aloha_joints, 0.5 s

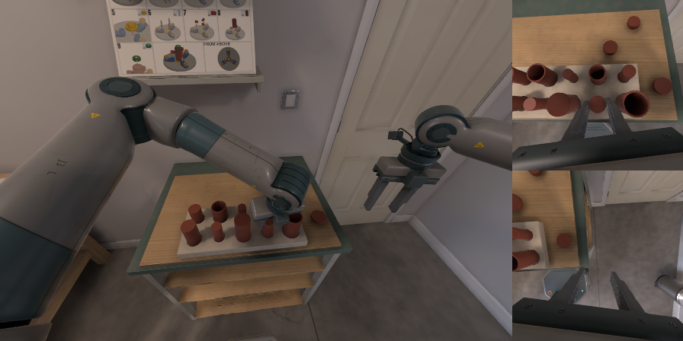R joints 101 78 -90 128 -82 97 -118, 428 -421 183, 0 0 -100, -21 -98 0, 62. L joints 105 -1 -104 120 -101 83 -50, 456 -86 121, 34 5 -94, 13 -99 0, 39. Torso joints 720. Base. Camera 140 -12 596, 77 -8 -64, -10 -99 0
[1.828, -0.019, -1.821, 2.096, -1.756, 1.444, -0.880, 0.31, 1.765, 1.369, -1.573, 2.234, -1.426, 1.696, -2.060, 0.48, 0.720, 0.000, 0.000, 0.000]

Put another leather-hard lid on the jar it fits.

[1.825, -0.020, -1.823, 2.097, -1.759, 1.444, -0.877, 0.44, 1.765, 1.369, -1.574, 2.234, -1.426, 1.696, -2.061, 0.48, 0.720, 0.000, 0.000, 0.000]
